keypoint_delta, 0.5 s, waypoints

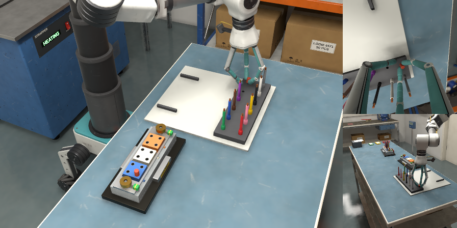R 202 716 939, 13 99 5, 94 -14 32, 16, tips 0 -18 200, 11 6 199, -10 7 198. Base. Camera 754, -3 67 74, 100 5 0

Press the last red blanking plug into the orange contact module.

R500501500492501498509498504t500494501i504502500m496503500
